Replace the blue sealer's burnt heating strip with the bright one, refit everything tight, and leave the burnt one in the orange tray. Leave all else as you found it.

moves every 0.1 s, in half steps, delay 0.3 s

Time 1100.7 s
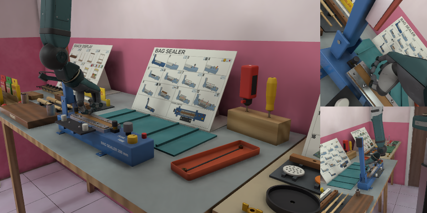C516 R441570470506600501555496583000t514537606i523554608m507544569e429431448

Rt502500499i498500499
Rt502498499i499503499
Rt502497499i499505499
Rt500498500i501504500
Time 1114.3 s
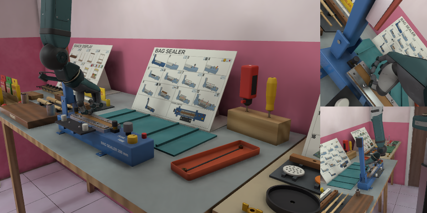C516 R441570470506600501555496583000t515537606i523554608m507544570e429431448

Rt502499499i499501499
Rt502498499i499504500
Rt501497499i499505500
Rt498498500i501504500
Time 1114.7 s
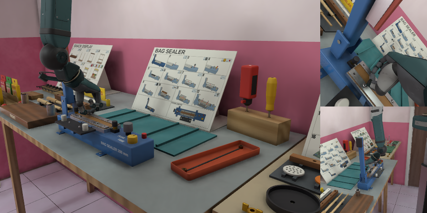C516 R442570470506600501555496583000t519536606i519555608m507544570e429431448

Rt494499500i505501500
Rt491501500i509498500
Rt491502500i508497500
Rt495503500i504495499
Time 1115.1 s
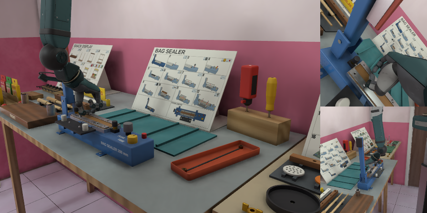C516 R441571470506600501555496583003t519534605i519560608m507544570e429431448

Rt500506499i498493498
Rt505508498i495491497
Rt506506498
hold
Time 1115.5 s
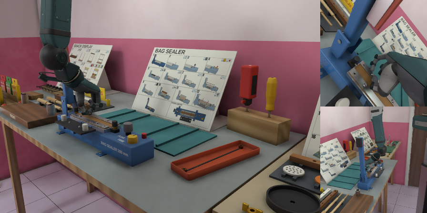C516 R441571470506600501555496583000t510537605i527555607m507544570e429431448

Rt506505498
Rt506505497i496495496
Rt506506497
Rt506506496
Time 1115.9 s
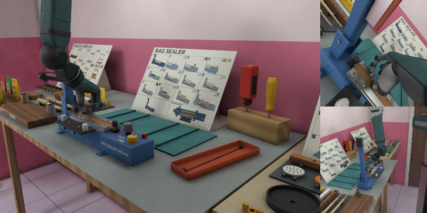C516 R442570470506600501555496583000t512538606i525553608m507544570e429431448

Rt506506496i498494496
Ri498494496
Rt505507496
Rt502500499i498500499
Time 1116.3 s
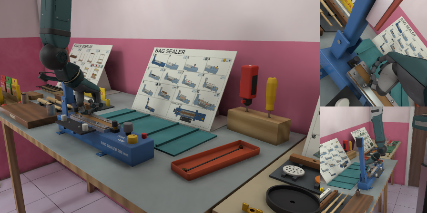C516 R441570470506600501555496583000t515537606i522555608m507544570e429431448

Rt502499499i500503500
Rt502497499i500505500
Rt500497499
Rt495498500i503502500
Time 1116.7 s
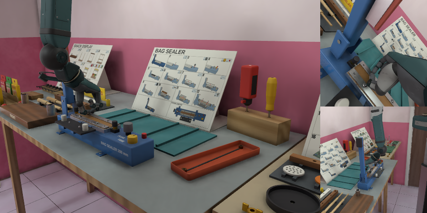C516 R441571470506600501555496583000t519536605i519556608m507544570e429431448

Rt491500501i507499500
Rt490502501i509497500
Rt493503500i506496499
Rt499505499i501494499
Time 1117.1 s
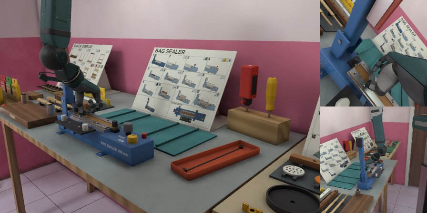C516 R441571470506600501555496583003t518534605i520560608m507544570e429431448

Rt504507498i496492498
Rt506508498i495491497
Rt506505499i496494498
Ri496495497
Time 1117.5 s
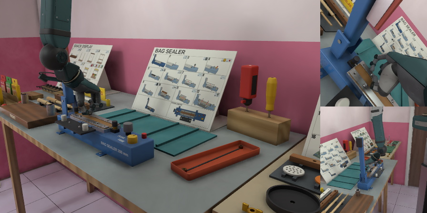C516 R441571470506600501555496583000t510537605i527555607m507544570e429431448

Rt506506497
Rt505506496
Rt505506496i497494496
Rt505506496i497494496
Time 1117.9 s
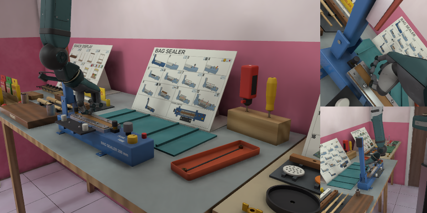C516 R441570470506600501555496583000t514537607i524553608m507544570e429431448

Ri497494496
Rt504507496
hold
Rt502499499i499501499
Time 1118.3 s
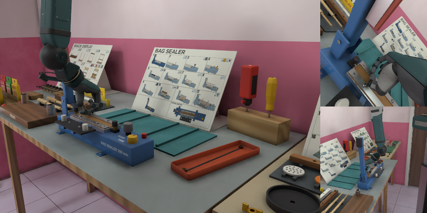C516 R441570470506600501555496583000t517537606i521555609m507544570e429431448

Rt502498498i499504499
Rt502497499i499505500
Rt498498499i502504500
Rt493499500i506501500
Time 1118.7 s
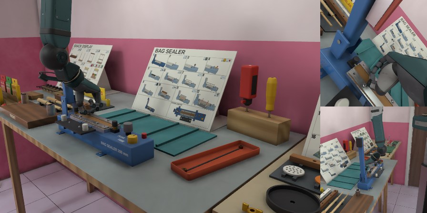C516 R441571470506600501555496583000t519536606i519555608m507544570e429431448

Rt490501500i509498500
Rt491502501i507497500
Rt496504500i502495499
Rt502506499i498493498
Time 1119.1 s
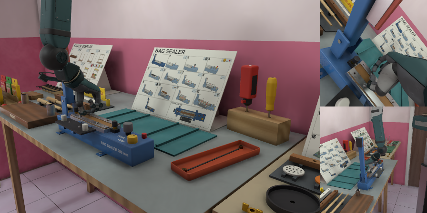C516 R441571470506600501555496583002t514534605i524559608m507544570e429431448

Rt506508498i495491497
Rt507506499
hold
Rt506505498
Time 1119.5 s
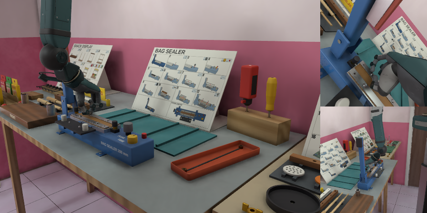C516 R441571470506600501555496583000t511538605i526553607m507544570e429431448

Rt505506496i496495496
Rt506506496
hold
Rt508506496i498494496
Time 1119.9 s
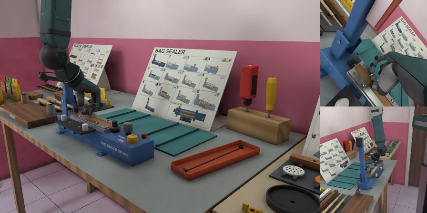C516 R441570470506600501555496583000t513538606i525553608m507544570e429431448

hold
hold
Rt502499499i498500499
Rt502498499i498503500
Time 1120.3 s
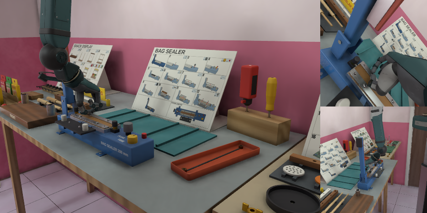C516 R441571470506600501555496583000t517537606i521555608m507544570e429431449

Rt502497499i499505500
Rt499498500
Rt495499500i504503500
Rt491501500i508499500
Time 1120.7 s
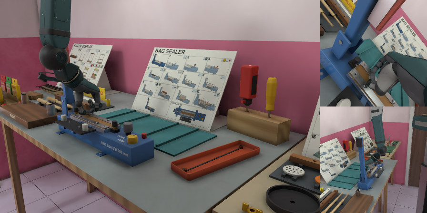C516 R441571470506600500555496583000t520536605i519556607m507544570e429431449

Rt490502500i508496500
Rt494503500i505495500
Rt500505499i500494498
Rt505507498i496492497
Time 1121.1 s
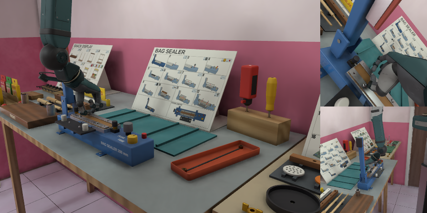C516 R441571470506600501555496583002t514535605i524559608m507544570e429431448

Rt506508498i495492497
Rt505505499
Rt506505498
Ri496495496
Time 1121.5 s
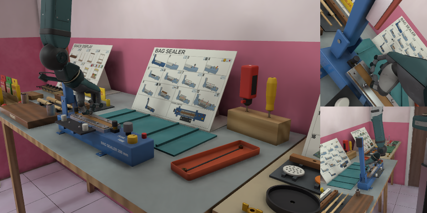C516 R442570470506600501555496583000t511538605i526553607m507544570e429431448

Rt507505496
Rt506506496i496495496
Rt506506496
Ri498494496
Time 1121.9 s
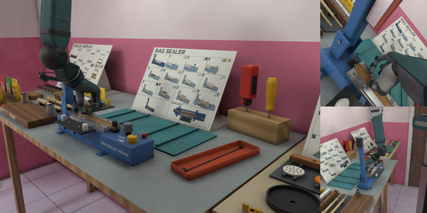C516 R441570470506600501555496583000t514537606i523554608m507544570e429431449

Rt505507496
hold
Rt502505497i500496497
Rt501500498i499501499
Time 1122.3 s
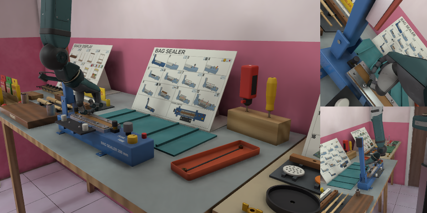C516 R441570470506600501555496583000t518536606i520555608m507544570e429431448

Rt501497499i499505500
hold
Rt500497500
Rt499499500i501501500
Rt498500500
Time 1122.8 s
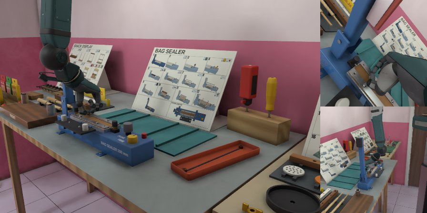C516 R441571470506600501555496583000t520536605i519556607m507544570e429431448

Rt501500500i499500500
Rt500499501i499501500m500500502
Rt499499501m500499504
hold
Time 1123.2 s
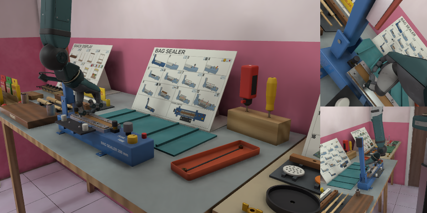C516 R441571470506600501555496583003t519534605i519560608m507544570e429431448

Rt498504501i500495500
hold
Ri501495500
Rt500502500i501495500
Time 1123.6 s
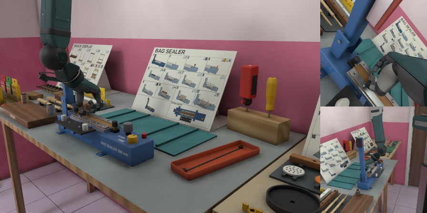C516 R441571470506600501555496583004t518533606i518561608m507543573e429431448

Rt501497500i501495500
Rt500500498i500497498
Rt500501498m500500498
Rt500504498i500496497m500500497
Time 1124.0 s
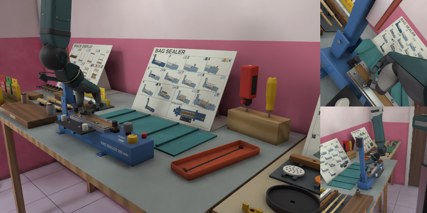C516 R441570470506600501555496583000t517536607i519555609m507543574e429431448

Ri501495498
Rt500504499m500500497
Ri501494497m500500497
Rt500505498m500500497
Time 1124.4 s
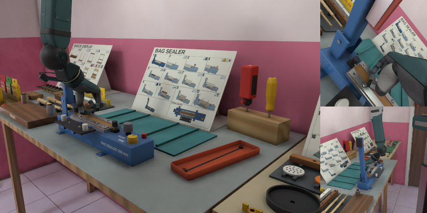C516 R442571470506600501555496583000t518536606i519555608m507543572e429431448

Rt501506497i502493496m500500497
Ri502492496m500500497
hold
Rt501508497i501491495m500501498
